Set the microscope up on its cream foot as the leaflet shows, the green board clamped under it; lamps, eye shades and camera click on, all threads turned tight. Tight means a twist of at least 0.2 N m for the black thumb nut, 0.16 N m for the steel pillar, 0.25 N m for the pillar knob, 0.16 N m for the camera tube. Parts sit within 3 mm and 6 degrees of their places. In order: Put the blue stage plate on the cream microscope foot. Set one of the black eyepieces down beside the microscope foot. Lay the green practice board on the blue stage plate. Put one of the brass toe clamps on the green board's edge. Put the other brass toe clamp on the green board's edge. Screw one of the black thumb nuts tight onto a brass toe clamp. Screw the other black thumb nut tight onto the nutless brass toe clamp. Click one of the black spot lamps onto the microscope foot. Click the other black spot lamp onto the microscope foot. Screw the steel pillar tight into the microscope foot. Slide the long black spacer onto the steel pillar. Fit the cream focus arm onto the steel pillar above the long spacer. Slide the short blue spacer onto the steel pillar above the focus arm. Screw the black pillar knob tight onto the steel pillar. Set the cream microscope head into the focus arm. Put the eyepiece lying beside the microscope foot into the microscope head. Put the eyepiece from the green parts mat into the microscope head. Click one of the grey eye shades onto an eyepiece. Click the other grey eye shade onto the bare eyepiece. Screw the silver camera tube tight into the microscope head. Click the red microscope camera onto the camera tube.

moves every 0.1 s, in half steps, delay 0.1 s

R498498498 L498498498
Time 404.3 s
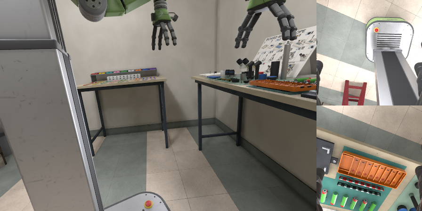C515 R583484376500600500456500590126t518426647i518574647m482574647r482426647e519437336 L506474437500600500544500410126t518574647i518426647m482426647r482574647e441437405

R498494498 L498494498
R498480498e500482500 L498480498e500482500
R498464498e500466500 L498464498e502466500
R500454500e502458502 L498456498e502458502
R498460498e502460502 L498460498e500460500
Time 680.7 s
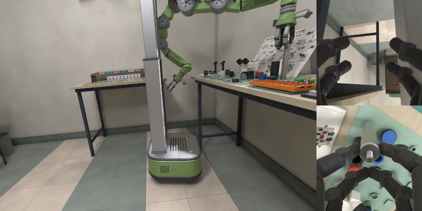C515 R660486449500600500417500444018t518484646i518518646m482504646r482494645e587420477 L521551600434574515479500402050t518533647i518467647m482467647r482533647e510450605

R498472500
R498486500
R498494502
hold
R498488500500498500500
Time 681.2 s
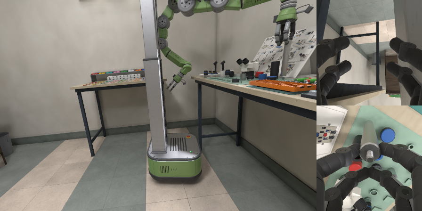C515 R660481449500600500417500444018t518484645i518518646m482504646r482494645e587418477 L521551600434574515479500402050t518533647i518467647m482467647r482533647e510449605

R498460500500486500500
R496424503500472498500
R497390507500458498500
R494376520498448500500
R492392559498440500500
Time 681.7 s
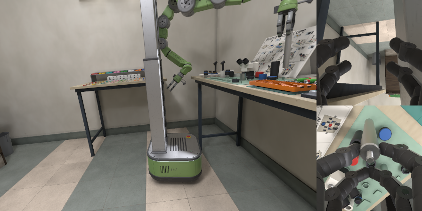C515 R660467449501600500429501429018t518484645i518518646m482504646r482494645e587412477 L521551600434574515479501402050t518533647i518467647m482467647r482533647e510449605

R486428601500438502500
R483464628500440502500e479494555
R483486640500444502500e477516560
R482496642500446502500
R481496640500446502500
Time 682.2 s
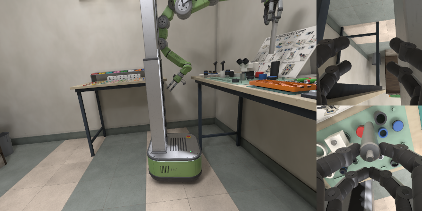C515 R657451475501600499475500403018t518484645i518518646m482504646r482494645e582406489 L521551600434574515479500402050t518533647i518467647m482467647r482533647e510450605

R480498641502448502500
R480498641502448500500e488512551 Le504500499
R481498640502446500500
R481498640500446500500
R481498639500448500500
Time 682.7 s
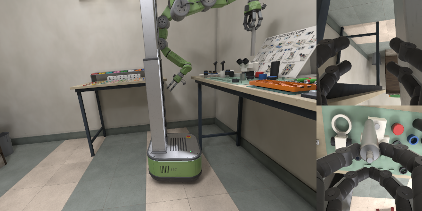C515 R652451512501600499524499403018t518484645i518518646m482504646r482494645e578408503 L521551600434574515479500402050t518533647i518467647m482467647r482533647e510450605

R479498639502448500500
R481500637502448500500
R480506635502448500500
R480520635502446500500
R481538628502446500500
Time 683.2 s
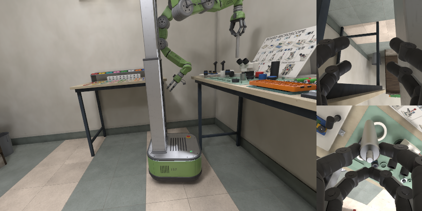C515 R648453553500600499571499429018t518484645i518518646m482504646r482494645e580406522 L521551600434574515479500402050t518533647i518467647m482467647r482533647e510450605

R482550624504448499500
R485552615504450497500
R486544595504460497500
R490532569504470497500
R495516534504484497500
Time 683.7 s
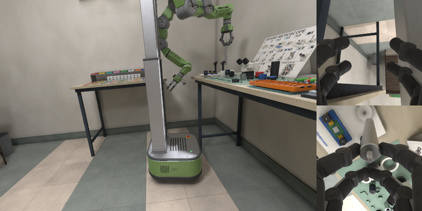C515 R644466583500600499594500466018t518484645i518518646m482504646r482494645e583408537 L521551600434574515479500402050t518533647i518467647m482467647r482533647e510450605

hold
hold
R497496496
R498496498502500500500
hold
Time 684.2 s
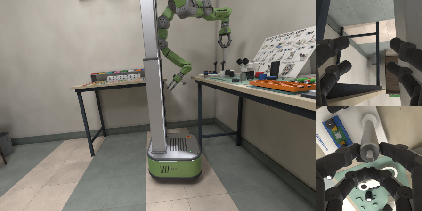C515 R644468586501600500595499470018t518484645i518518646m482504646r482494645e583408537 L521551600434574515479500402050t518533647i518467647m482467647r482533647e510450605

R500504498502500500500
R500516498
R499526496
R499528496
R499526496
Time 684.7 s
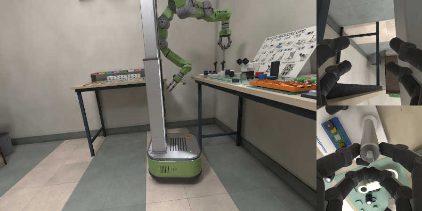C515 R644471586501600501595500470018t518484645i518518646m482504646r482494645e583410537 L521551600434574515479500402050t518533647i518467647m482467647r482533647e510450605

R497524496
R498516498
hold
hold
Rt500526487
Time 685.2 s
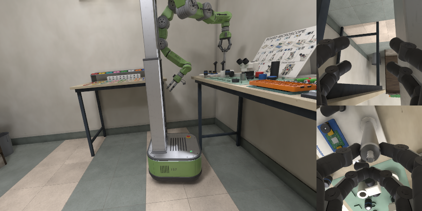C515 R645476586501600502595499470018t518484645i518518645m482504646r482494645e583412537 L521551600434574515479500402050t518533647i518467647m482467647r482533647e510450605

hold
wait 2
R495506495
R495504495
R496504493
R495502495
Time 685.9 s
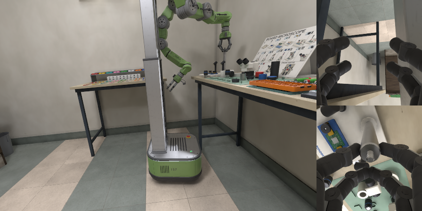C515 R645476586501600502595499470018t518484645i518518645m482504646r482494645e583412537 L521551600434574515479500402050t518533647i518467647m482467647r482533647e510450605

hold
R493500497
R496498501
R498500502
R500498502
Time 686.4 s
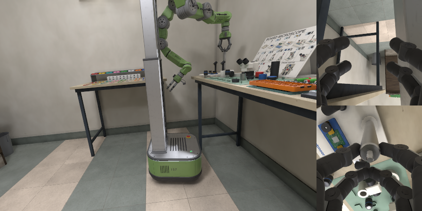C515 R644475586501600501595499470018t518484645i518518646m482504646r482494645e583412537 L521551600434574515479500402050t518533647i518467647m482467647r482533647e510450605

R500496500
R502498498
R501496496
hold
R499498496
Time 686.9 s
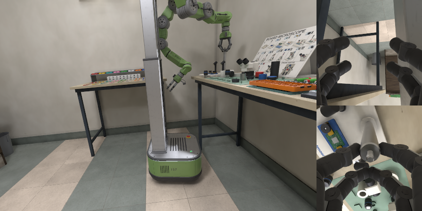C515 R645475586501600501595500470018t518484645i518518646m482504646r482494645e584412538 L521551600434574515479500402050t518533647i518467647m482467647r482533647e510450605

R497500496
R497502496
R498502498
R498502498
hold
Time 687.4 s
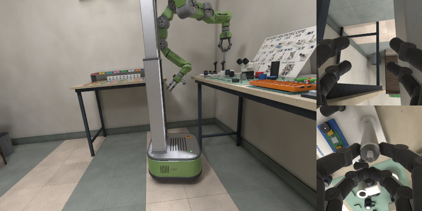C515 R645476586501600501595499470018t518484645i518518645m482504646r482494645e584412537 L521551600434574515479500402050t518533647i518467647m482467647r482533647e510450605

R497500495
R496500493
R497500495
R495498497
hold
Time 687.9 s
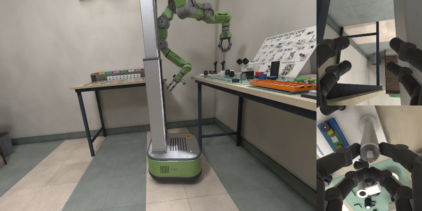C515 R645475585501600501595500470018t518484645i518518646m482504646r482494645e583412537 L521551600434574515479500402050t518533647i518467647m482467647r482533647e510450605

R496496501
R496494501
R496496501
R496500501
R498502498
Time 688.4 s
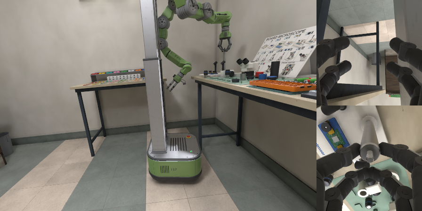C515 R644475586501600501595499470018t518484645i518518646m482504646r482494645e583412537 L521551600434574515479500402050t518533647i518467647m482467647r482533647e510450605

R498504498
R497504496
R497502495
R495500497
hold
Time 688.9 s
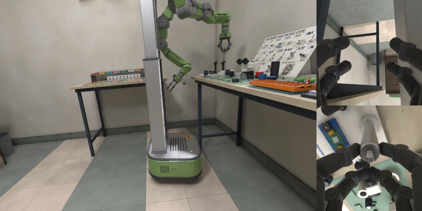C515 R644475586501600501595499470018t518484645i518518645m482504646r482494645e583412537 L521551600434574515479500402050t518533647i518467647m482467647r482533647e510450605

R498500500
R498498502
hold
R498496500
R500494500
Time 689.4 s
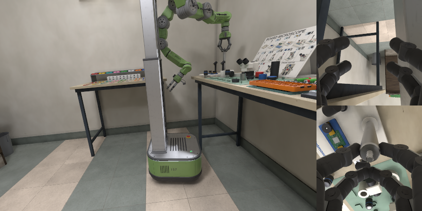C515 R644475586501600501595499470018t518484645i518518646m482504646r482494645e583412538 L521551600434574515479500402050t518533647i518467647m482467647r482533647e510450605

R502496500
R500500500
R498502498
R495504497
hold
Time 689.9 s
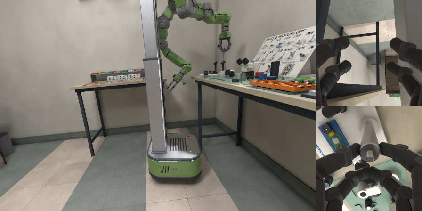C515 R645476587501600501595499470018t518484645i518518645m482504646r482494645e584412538 L521551600434574515479500402050t518533647i518467647m482467647r482533647e510450605

hold
R501500496
hold
hold
R501498496
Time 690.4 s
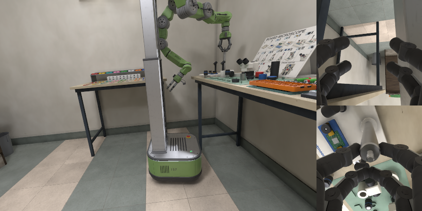C515 R645475587501600501595500470018t518484645i518518646m482504646r482494645e584412538 L521551600434574515479500402050t518533647i518467647m482467647r482533647e510450605

hold
R500498498
R500496498
hold
R499496496
R499494494t500526487i500461477
R499496496
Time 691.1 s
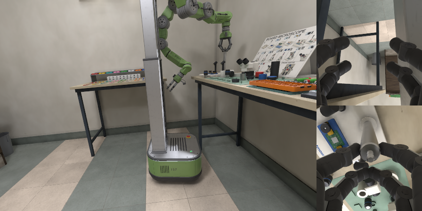C515 R645475586501600501595500470018t518484646i518518646m482504646r482494645e584412537 L521551600434574515479500402050t518533647i518467647m482467647r482533647e510450605

R500500498
R498502498
R498504498
R496506499
R495504497
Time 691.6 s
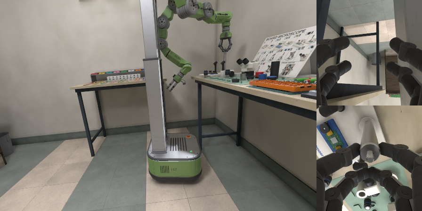C515 R646476586501600501595499470018t518484645i518518645m482504646r482494645e584412537 L521551600434574515479500402050t518533647i518467647m482467647r482533647e510450605

R494502493
R494500491
R497502495
R497500496
R495498497
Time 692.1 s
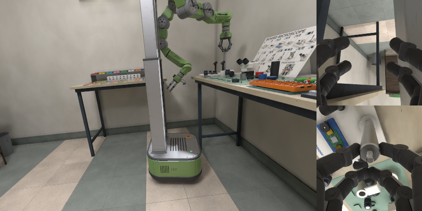C515 R645475585501600501595499470018t518484646i518518645m482504646r482494645e584412537 L521551600434574515479500402050t518533647i518467647m482467647r482533647e510450605

R493498497
R493496497
R496498499
R498500500
hold
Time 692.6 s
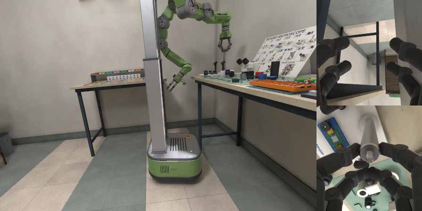C515 R645475585501600501595499470018t518484646i518518645m482504646r482494645e583412537 L521551600434574515479500402050t518533647i518467647m482467647r482533647e510450605

R498502498
R495504497
R497504496
R497502496
R493500497
R493500497
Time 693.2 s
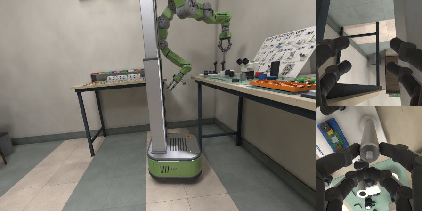C515 R645475585501600501595499470018t518484646i518518645m482504646r482494645e583412537 L521551600434574515479500402050t518533647i518467647m482467647r482533647e510450605

R496498499
hold
R496498501
R496496503
R496496503
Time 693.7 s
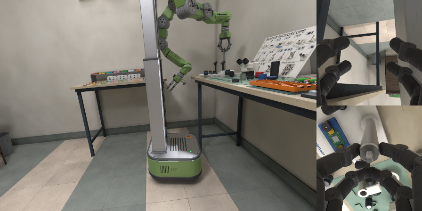C515 R644475586501600501595499470018t518484646i518518645m482504646r482494645e583413537 L521551600434574515479500402050t518533647i518467647m482467647r482533647e510450605

R496498499
R497500496
R497502496
R498502498
R498504498
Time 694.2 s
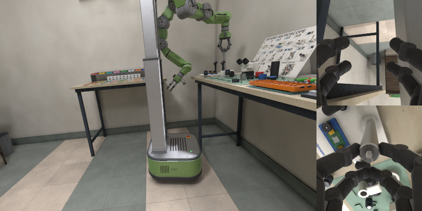C515 R644475586501600501595499470018t518484646i518518645m482504646r482494645e583413537 L521551600434574515479500402050t518533647i518467647m482467647r482533647e510450605

R498502498
R498500498
R498500500
R498498500
R498496500
R500498500
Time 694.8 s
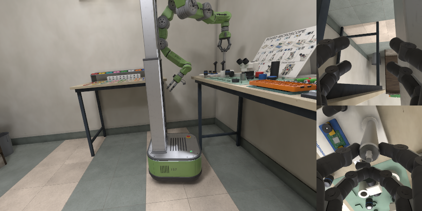C515 R644475586501600501595499470018t518484646i518518645m482504646r482494645e583412537 L521551600434574515479500402050t518533647i518467647m482467647r482533647e510450605

R500496500
R502494500
R500496498
R498500498
R498502498
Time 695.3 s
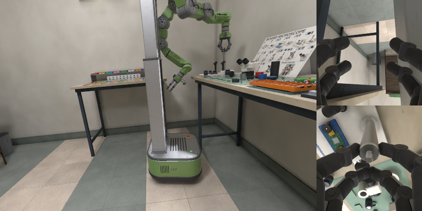C515 R645475587501600501595500470018t518484646i518518645m482504646r482494645e584412538 L521551600434574515479500402050t518533647i518467647m482467647r482533647e510450605

R498504498
R495504497
R495504495
R499502496
R501500496
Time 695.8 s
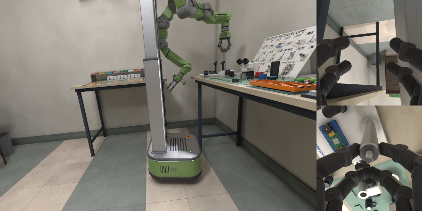C515 R645475587501600501595499470018t518484646i518518645m482504646r482494645e584412538 L521551600434574515479500402050t518533647i518467647m482467647r482533647e510450605

hold
R501498496
hold
R500498498
R500496498t500527486i499462478
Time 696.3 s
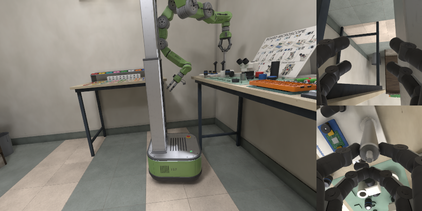C515 R645475586501600501595500470018t518484646i518518645m482504646r482494645e584412538 L521551600434574515479500402050t518533647i518467647m482467647r482533647e510450605

hold
R501496496
R501494496
R499496496
R497498496
R496502499
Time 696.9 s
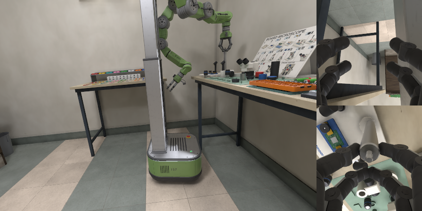C515 R646475586501600501595500470018t518484646i518518645m482504646r482494645e584411538 L521551600434574515479500402050t518533647i518467647m482467647r482533647e510450605

R496504499
hold
R495506497
R495504497
R496502493
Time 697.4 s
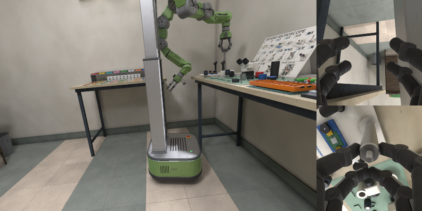C515 R645475586501600501595499470018t518484646i518518645m482504646r482494645e584412537 L521551600434574515479500402050t518533647i518467647m482467647r482533647e510450605

R496502493
R495500495
R493498495
hold
R495498497
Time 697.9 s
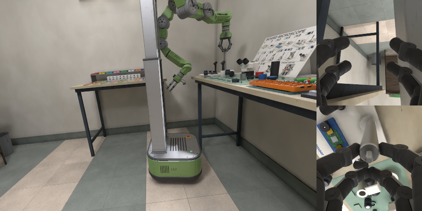C515 R645475585501600501595499470018t518484646i518518645m482504646r482494645e583412537 L521551600434574515479500402050t518533647i518467647m482467647r482533647e510450605

R496498499
hold
R498500500
R500502498
R497504496
hold
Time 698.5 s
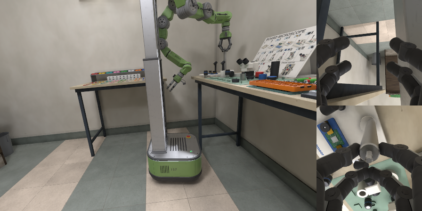C515 R645475585501600501595499470018t518484646i518518645m482504646r482494645e583412537 L521551600434574515479500402050t518533647i518467647m482467647r482533647e510450605

R495500497
R494500499
R494500499
R496498499
R496496499
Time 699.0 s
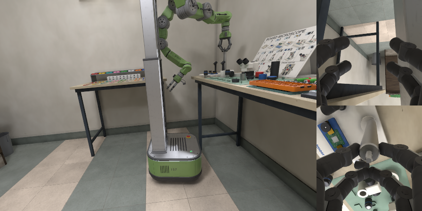C515 R644475585501600501595499470018t518484646i518518645m482504646r482494645e583413537 L521551600434574515479500402050t518533647i518467647m482467647r482533647e510450605

hold
R496496503
R498496502
R498498500
R500500500
R498502498
